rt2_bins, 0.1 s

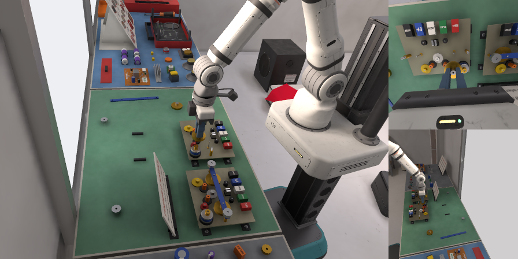R 487 -25 95, -1 0 -100, 18 98 0, 12. Base. Camera 852 659 730, -35 -69 -63, -92 37 10

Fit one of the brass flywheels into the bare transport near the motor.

0 120 131 127 128 128 128 254 128 128 128
